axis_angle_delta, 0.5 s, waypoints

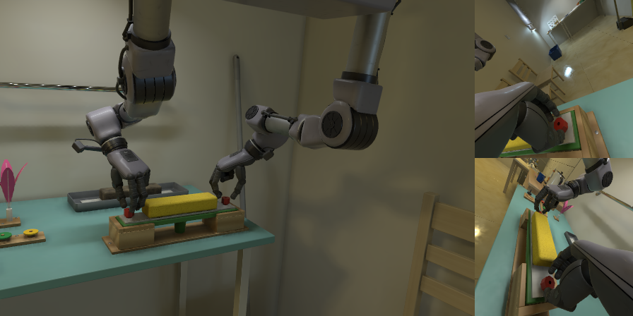R 416 -143 101, 9 3 -100, 53 84 7, 24, tips 15 28 123, 22 68 125, 5 66 125, -12 43 55, -28 40 51. L 418 137 102, -4 -7 -100, 93 35 -7, 24, tips 15 -27 124, 22 -67 126, 5 -65 125, -12 -43 56, -28 -40 51. Base. Camera -503 423 431, 82 -53 -20, -53 -85 7

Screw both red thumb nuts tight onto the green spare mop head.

right position: 0.1 -0.1 0.3; rotation: 0.00 0.01 1.00 65.0; gripper: 3.2; thumb: 0.0 -0.5 0.0; index: 0.0 0.3 0.0; middle: 0.0 0.4 0.0; ring: 0.0 -0.2 1.0; little: 0.0 -0.3 0.8
left position: -0.2 -0.1 0.3; rotation: -0.01 0.00 1.00 63.7; gripper: 3.2; thumb: 0.0 0.5 0.0; index: 0.0 -0.3 0.0; middle: 0.0 -0.5 0.0; ring: 0.0 0.3 0.9; little: 0.0 0.2 0.7
